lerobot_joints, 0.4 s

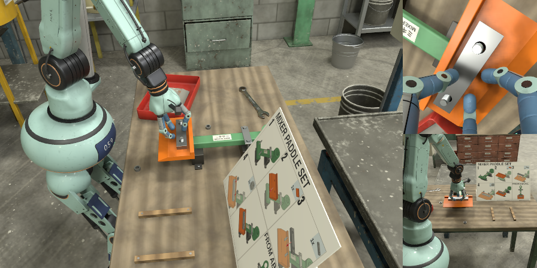R joints 14 5 134 22 24 128, 361 -62 116, 22 7 -97, -92 -31 -23, 34, tips 0 -25 147, 22 13 146, -22 13 147. Torso joints 274. Base. Camera 683 -880 783, -22 75 -62, 97 24 -4
{"j1.pos": 14.2, "j2.pos": 4.6, "j3.pos": 133.8, "j4.pos": 22.4, "j5.pos": 24.0, "j6.pos": 127.9, "grip.pos": 24, "thumb_x.pos": 0.0, "thumb_y.pos": -24.5, "thumb_z.pos": 146.6, "index_x.pos": 21.6, "index_y.pos": 12.7, "index_z.pos": 146.5, "middle_x.pos": -22.0, "middle_y.pos": 12.6, "middle_z.pos": 146.8, "t1.pos": 273.8, "forward.pos": 0.0, "left.pos": 0.0, "turn_left.pos": 0.0}

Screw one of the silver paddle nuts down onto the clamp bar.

{"j1.pos": 11.1, "j2.pos": 1.0, "j3.pos": 131.5, "j4.pos": 15.4, "j5.pos": 29.1, "j6.pos": 122.7, "grip.pos": 24, "thumb_x.pos": 0.0, "thumb_y.pos": -24.1, "thumb_z.pos": 146.8, "index_x.pos": 21.8, "index_y.pos": 12.4, "index_z.pos": 146.6, "middle_x.pos": -22.6, "middle_y.pos": 12.7, "middle_z.pos": 146.8, "t1.pos": 273.9, "forward.pos": 0.0, "left.pos": 0.0, "turn_left.pos": 0.0}
